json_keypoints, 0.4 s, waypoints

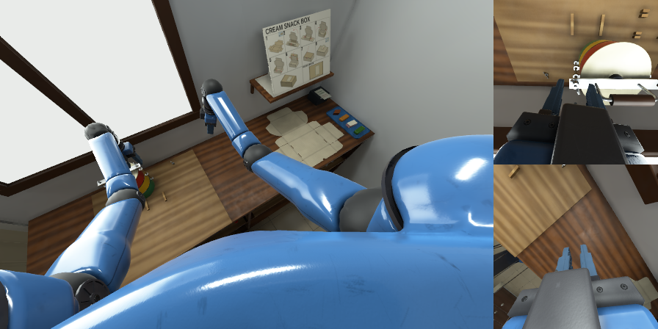R 669 15 317, 6 20 -98, 98 -20 1, 20. L 623 413 236, -1 0 -100, -13 99 0, 45. Base. Camera 95 -17 933, 48 -13 -87, -25 -97 0
{"right": {"points": [662.5, -9.5, 434.3, 649.7, 19.1, 316.8, 688.8, 11.1, 317.4]}, "left": {"points": [624.2, 412.6, 356.2, 619.3, 445.0, 236.3, 627.7, 380.5, 236.2]}, "base": [0.0, 0.0, 0.000]}

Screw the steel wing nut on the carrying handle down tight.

{"right": {"points": [662.2, -9.4, 434.6, 649.4, 19.1, 317.1, 688.5, 11.2, 317.7]}, "left": {"points": [624.0, 412.7, 356.2, 621.4, 427.7, 236.2, 625.2, 397.9, 236.2]}}
